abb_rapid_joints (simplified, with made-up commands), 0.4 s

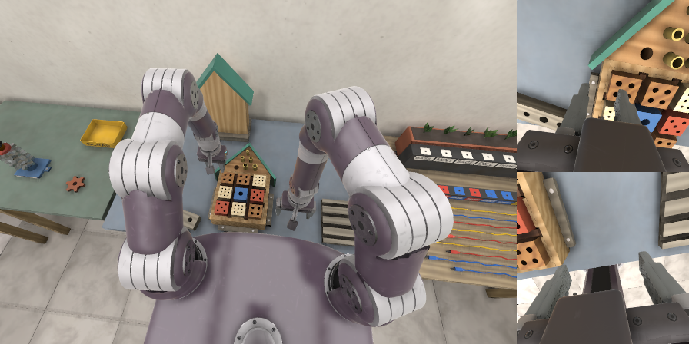R joints -24 28 47 108 0 -3 25, 298 -82 977, 0 0 -100, 0 -100 0, 94. L joints 4 46 30 87 -1 17 -3, 453 219 969, 0 0 -100, 0 -100 0, 37. Torso joints 903. Base. Camera 9 8 1761, 49 5 -87, 11 -99 0
T_ROB_R: MoveAbsJ [-24.2,28.0,47.1,107.5,-0.3,-2.7,24.6], v10, fine, tool0;
T_ROB_R: g_MoveTo 93.5;
T_ROB_L: MoveAbsJ [4.2,46.1,29.7,86.6,-0.8,17.3,-3.5], v10, fine, tool0;
T_ROB_L: g_MoveTo 36.6;
Set_torso [902.6];
Set_base [0.0,0.0,0.0];

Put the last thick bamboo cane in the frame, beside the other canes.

T_ROB_R: MoveAbsJ [-24.2,28.0,47.1,107.5,-0.2,-2.7,24.5], v10, fine, tool0;
T_ROB_L: MoveAbsJ [19.2,42.4,32.6,92.0,-0.7,12.8,-19.1], v300, fine, tool0;
Set_base [0.0,0.1,0.0];
